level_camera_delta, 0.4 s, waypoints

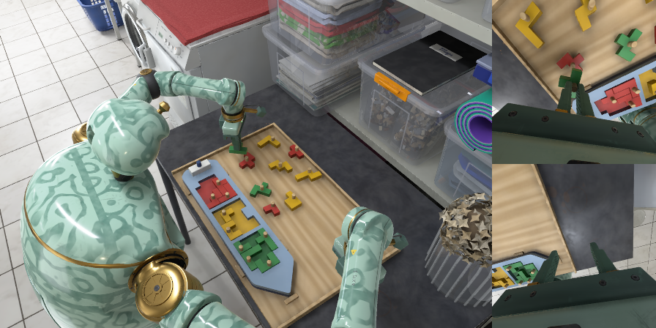R 178 849 399, -1 100 0, 46 0 -89, 60. L -92 908 909, 1 100 0, -22 0 -98, 10. Base. Camera 1014, -5 74 67, 100 7 0

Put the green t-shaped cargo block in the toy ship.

R500500500 L508499407500581500490 B500500500
